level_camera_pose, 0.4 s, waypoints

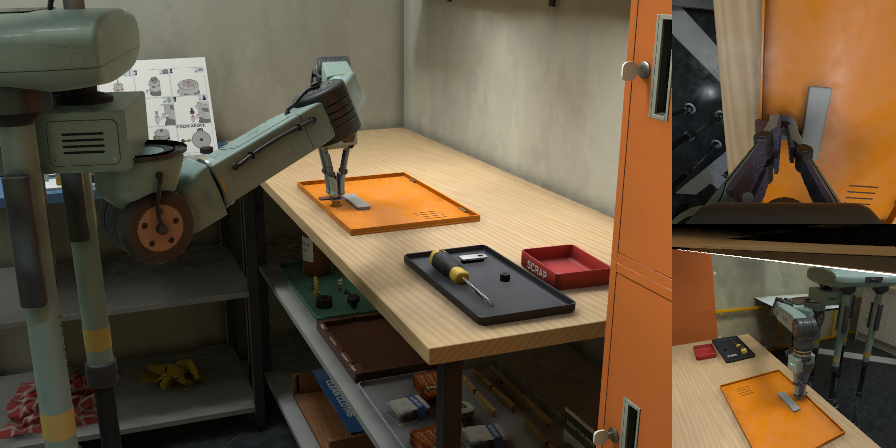R -9 435 1733, 0 100 0, 93 0 37, 8. Base. Camera 482, -1 29 96, 100 2 0
R498609683500600500593500537008 B500500500

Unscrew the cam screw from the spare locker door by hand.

R497609684500600500533500594005
